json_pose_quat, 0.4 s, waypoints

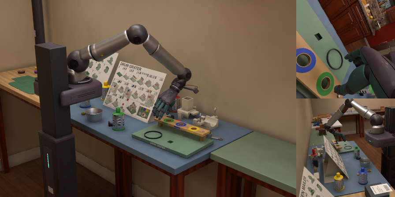R 336 -350 993, -15 28 -95, -96 -25 8, 78, tips 15 2 125, 20 95 127, 4 95 125, -13 96 122, -28 97 106. Base. Camera -1103 -1706 1759, 66 68 -32, 72 -70 0
{"arm": {"position": [0.336, -0.350, 0.993], "rotation": [0.065, -0.777, 0.609, 0.146], "gripper": 0.078, "thumb": [0.015, 0.002, 0.125], "index": [0.020, 0.095, 0.127], "middle": [0.004, 0.095, 0.125], "ring": [-0.013, 0.096, 0.122], "little": [-0.028, 0.097, 0.106]}, "base": [0.000, 0.000, 0.000]}

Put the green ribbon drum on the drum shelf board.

{"arm": {"position": [0.305, -0.284, 0.992], "rotation": [0.120, -0.795, 0.534, 0.261], "gripper": 0.081, "thumb": [0.014, -0.001, 0.124], "index": [0.021, 0.099, 0.125], "little": [-0.027, 0.097, 0.106]}}
